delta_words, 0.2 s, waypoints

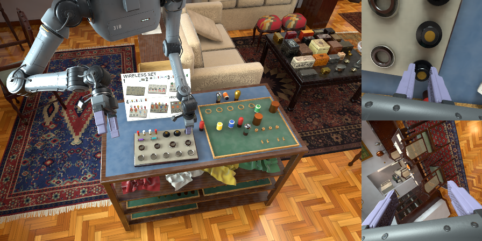R -244 675 540, 24 47 -85, 14 85 51, 94. L 48 1157 946, 0 100 0, -13 0 99, 27. Base. Camera 2030, 0 75 66, 100 0 0

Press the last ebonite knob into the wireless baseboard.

R right 0 L down 8 tipaway 0 close 6 B500500500
